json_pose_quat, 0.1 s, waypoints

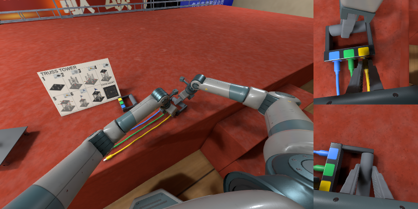R 676 -365 20, 38 19 -90, 44 -90 0, 33. L 576 -274 26, 20 -41 -89, -90 -44 0, 13. Base. Camera 132 -27 642, 66 -21 -72, -30 -95 0
{"right": {"position": [0.676, -0.365, 0.020], "rotation": [0.049, -0.951, -0.218, -0.213], "gripper": 0.033}, "left": {"position": [0.576, -0.274, 0.026], "rotation": [0.122, 0.825, -0.516, 0.198], "gripper": 0.013}, "base": [0.000, 0.000, 0.000]}

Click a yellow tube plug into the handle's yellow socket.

{"right": {"position": [0.670, -0.345, 0.017], "rotation": [0.078, -0.957, -0.192, -0.204], "gripper": 0.023}, "left": {"position": [0.581, -0.293, 0.034], "rotation": [0.136, 0.817, -0.516, 0.219], "gripper": 0.000}}
